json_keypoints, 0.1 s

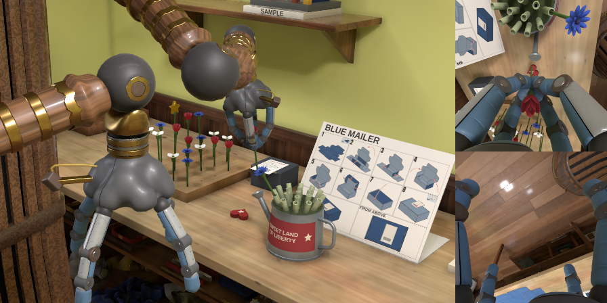R 497 -234 327, 0 0 -100, 0 100 0, 195, tips 0 -110 179, 109 0 179, 0 109 179, -109 0 179. L 328 513 276, 7 20 -98, 39 -91 -16, 0, tips 0 10 179, 10 0 179, 0 -10 179, -10 0 179. Camera 1037 -911 816, -46 82 -34, 87 49 2
{"right": {"points": [497.3, -234.1, 446.7, 496.9, -341.9, 326.8, 497.0, -126.5, 326.6], "thumb": [0.0, -109.6, 178.9], "index": [109.4, 0.0, 179.0], "middle": [0.0, 109.4, 179.0], "ring": [-109.4, 0.0, 179.0]}, "left": {"points": [318.8, 489.4, 393.3, 331.5, 504.1, 274.4, 323.6, 522.4, 277.5], "thumb": [0.0, 9.6, 178.6], "index": [9.5, -0.1, 178.9], "middle": [-0.1, -10.1, 178.8], "ring": [-9.9, 0.3, 178.7]}}

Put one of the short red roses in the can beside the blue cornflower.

{"right": {"points": [497.1, -234.3, 446.7, 496.8, -342.1, 326.8, 497.0, -126.7, 326.7]}, "left": {"points": [359.7, 455.2, 400.7, 373.6, 472.6, 282.4, 365.8, 490.7, 285.8], "thumb": [0.0, 1.8, 174.2], "index": [-2.4, 0.0, 172.0], "middle": [-0.2, 1.8, 171.9], "ring": [2.7, 0.0, 171.7]}}
